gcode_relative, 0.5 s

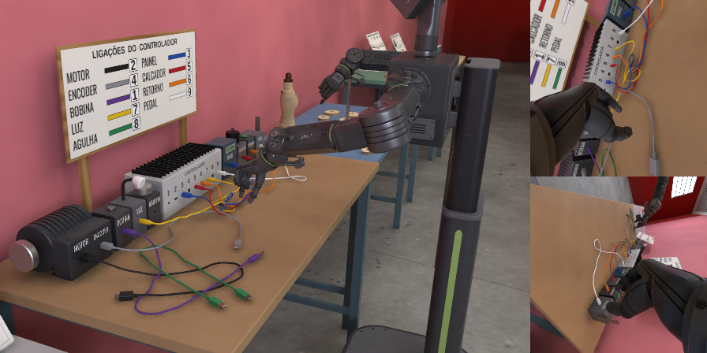R 450 -368 224, 58 5 -81, -9 100 0, 14, tips 12 21 104, 13 58 105, 6 36 62, -8 34 55, -18 33 50. L 425 400 107, 19 27 -94, -84 54 -2, 18, tips 13 -18 105, 13 -61 106, 6 -36 62, -8 -34 56, -18 -33 50. Base. Camera -143 1684 652, 35 -88 -33, -92 -38 2

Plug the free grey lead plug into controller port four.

T1 G91 G1 X0.0 Y0.0 Z0.0 A0.0 B0.0 C0.0 S14.2
T2 G91 G1 X-2.9 Y16.1 Z-2.0 A-2.2 B1.0 C19.3 S17.6
